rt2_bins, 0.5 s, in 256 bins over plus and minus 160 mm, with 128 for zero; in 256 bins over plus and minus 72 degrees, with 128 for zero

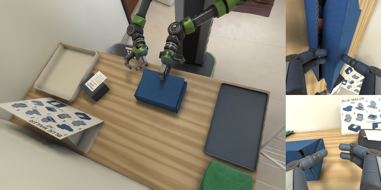R 471 -179 104, 99 1 -17, 1 -100 0, 26, tips 0 -22 130, 12 21 130, -12 22 130. L 473 -4 97, 66 -5 -75, 75 4 66, 31, tips 0 27 130, 12 -21 129, -12 -23 132. Base. Camera 850 206 884, -30 -31 -90, -38 90 -19

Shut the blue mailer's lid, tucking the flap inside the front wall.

0 128 128 128 128 128 128 203 128 128 128 128 128 128 128 128 128 117 128 118 126 180 124 154 128 136 129 128 120 130 128 120 128 128 128 128
